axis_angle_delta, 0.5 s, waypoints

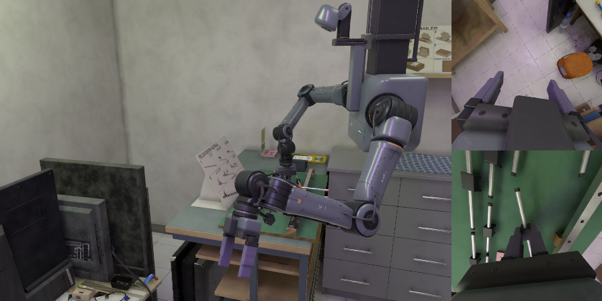R 321 -341 62, 0 0 -100, -98 -19 0, 19. L 524 622 242, 21 42 -88, 53 -81 -26, 94. Base. Camera 473 1400 769, 8 -96 -28, -100 -8 -2

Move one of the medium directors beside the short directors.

right position: 3.6 -0.8 -2.1; rotation: 0.00 0.01 -1.00 25.0; gripper: 0.0
left position: 0.0 0.0 0.0
base: 0.0 0.0 0.0
